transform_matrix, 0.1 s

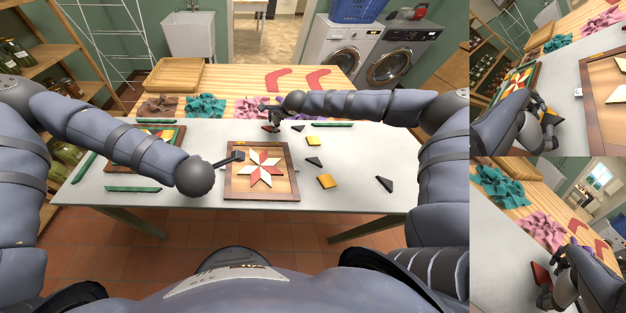R 633 -228 20, 1 1 -100, 100 -2 1, 24, tips 17 20 106, 16 74 108, 6 44 74, -10 40 66, -22 40 59. L 378 69 56, 2 -3 -100, -92 -39 0, 17, tips 17 -24 107, 17 -68 108, 6 -45 63, -10 -43 56, -22 -42 51. Camera 124 -8 502, 60 -6 -80, -11 -99 0
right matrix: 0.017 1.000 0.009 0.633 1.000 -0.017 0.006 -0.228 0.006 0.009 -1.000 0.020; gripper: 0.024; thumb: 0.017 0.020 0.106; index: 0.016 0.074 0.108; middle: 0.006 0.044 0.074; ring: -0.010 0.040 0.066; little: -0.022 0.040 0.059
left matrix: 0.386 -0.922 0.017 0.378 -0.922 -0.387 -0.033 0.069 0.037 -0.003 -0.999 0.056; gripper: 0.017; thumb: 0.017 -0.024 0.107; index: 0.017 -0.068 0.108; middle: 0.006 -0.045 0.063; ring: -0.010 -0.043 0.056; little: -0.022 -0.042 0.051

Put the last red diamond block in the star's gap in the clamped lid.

right matrix: 0.017 1.000 0.008 0.632 1.000 -0.017 0.006 -0.228 0.006 0.008 -1.000 0.020
left matrix: 0.240 -0.971 0.014 0.372 -0.969 -0.241 -0.048 0.013 0.050 -0.002 -0.999 0.056; gripper: 0.002; thumb: 0.017 -0.031 0.105; index: 0.018 -0.060 0.105; middle: 0.006 -0.044 0.063; little: -0.021 -0.041 0.051
